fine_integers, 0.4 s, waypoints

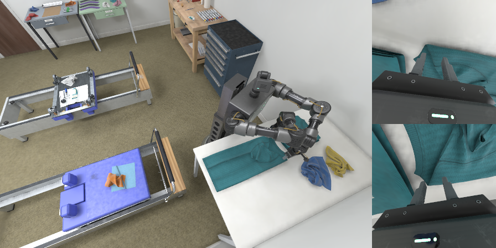R 315 92 857, 0 0 -100, -41 -91 0, 41. L 509 1 856, -1 0 -100, -41 -91 0, 40. Base. Camera 270 -890 2081, -40 37 -84, 71 71 -2
31530,9167,85667,30680,-6654,-46,4050,50894,72,85593,30689,-6629,-91,3955,0,0,0

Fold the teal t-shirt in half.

31280,9128,85121,30683,-6657,-36,4050,50890,-4,85108,30686,-6630,-84,4255,2,0,2
